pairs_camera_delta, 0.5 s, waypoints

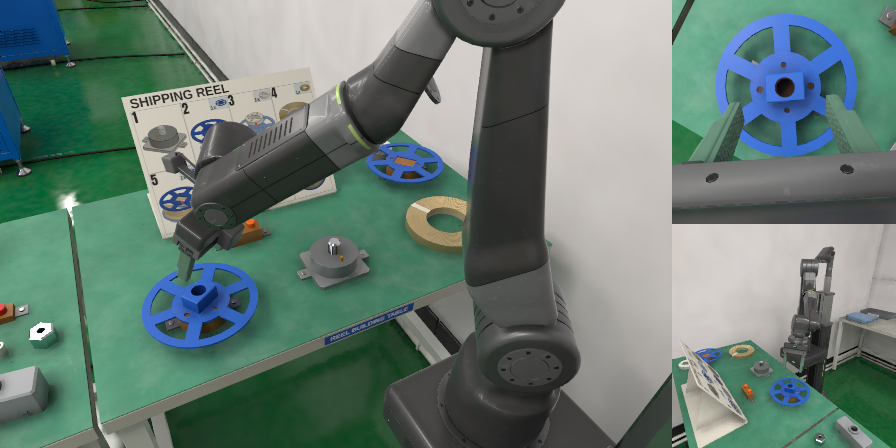R -215 53 761, -36 60 71, 46 -54 70, 71. Base. Camera 1464, 2 -79 -62

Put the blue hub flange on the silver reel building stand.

position x=-7 y=+44 z=+38 rotation rx=-0.4 ry=+0.2 rz=+0.6 | base forward=+0 left=+0 turn_left=+0.0
